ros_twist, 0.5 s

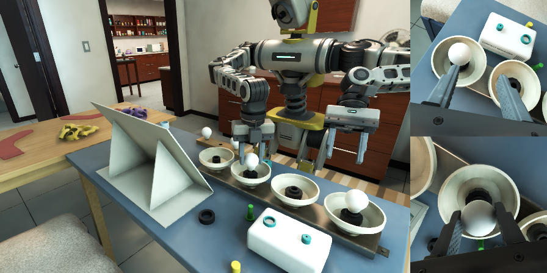R 486 102 110, -1 0 -100, -71 71 1, 43. L 431 323 178, 67 18 -72, 26 -97 0, 51. Base. Camera 999 422 450, -65 -65 -40, -69 72 -4

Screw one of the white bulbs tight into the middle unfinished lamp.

right_twist: {linear: {x: 0.000, y: 0.000, z: 0.000}, angular: {x: 0.00, y: 0.00, z: -1.15}}
right_gripper: {position: 0.038}
left_twist: {linear: {x: 0.000, y: 0.000, z: 0.000}, angular: {x: 0.00, y: 0.00, z: 0.00}}
left_gripper: {position: 0.051}
cmd_vel: {linear: {x: 0.000, y: 0.000}, angular: {z: 0.000}}
